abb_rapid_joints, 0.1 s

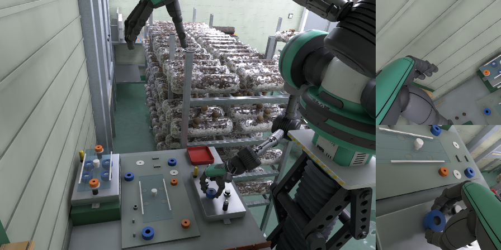R joints -11 11 -36 113 -35 -93 83, 326 -125 57, 2 1 -100, 67 -75 0, 30, tips 16 23 124, 24 68 125, 7 69 125, -10 43 56, -22 42 51. L joints 120 6 -85 62 -98 91 -124, 533 -50 605, 0 0 -100, -100 0 0, 96, tips 15 12 123, 21 -106 124, 4 -106 125, -13 -107 122, -28 -104 102. Torso joints 449. Base. Camera 603 526 720, -22 -85 -48, -97 22 6
T_ROB_R: MoveAbsJ [-10.6,10.8,-36.0,112.9,-34.7,-93.1,82.5], vmax, fine, tool0;
T_ROB_R: g_MoveTo 30.5;
T_ROB_R: Set_thumb [16.4,22.8,124.4];
T_ROB_R: Set_index [24.1,67.7,125.3];
T_ROB_R: Set_middle [6.5,68.8,125.0];
T_ROB_R: Set_ring [-10.4,42.5,55.6];
T_ROB_R: Set_little [-22.0,41.9,50.7];
T_ROB_L: MoveAbsJ [120.4,5.5,-85.1,61.8,-97.9,90.7,-124.1], vmax, fine, tool0;
T_ROB_L: g_MoveTo 96.0;
T_ROB_L: Set_thumb [15.0,12.0,123.1];
T_ROB_L: Set_index [21.1,-105.7,124.2];
T_ROB_L: Set_middle [3.9,-106.2,125.3];
T_ROB_L: Set_ring [-12.6,-106.9,121.5];
T_ROB_L: Set_little [-28.1,-104.4,102.2];
Set_torso [449.5];
Set_base [0.0,0.0,0.0];

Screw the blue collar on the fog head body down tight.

T_ROB_R: MoveAbsJ [-11.0,13.8,-36.3,114.8,-32.0,-90.2,78.7], vmax, fine, tool0;
T_ROB_R: g_MoveTo 15.8;
T_ROB_R: Set_thumb [16.9,36.5,121.5];
T_ROB_R: Set_index [23.0,61.8,124.0];
T_ROB_R: Set_middle [6.4,63.8,123.6];
T_ROB_R: Set_ring [-10.6,42.8,55.3];
T_ROB_R: Set_little [-21.3,41.0,51.2];
T_ROB_L: MoveAbsJ [120.4,5.5,-85.1,61.9,-97.9,90.8,-124.0], vmax, fine, tool0;
Set_base [0.1,0.0,0.0];
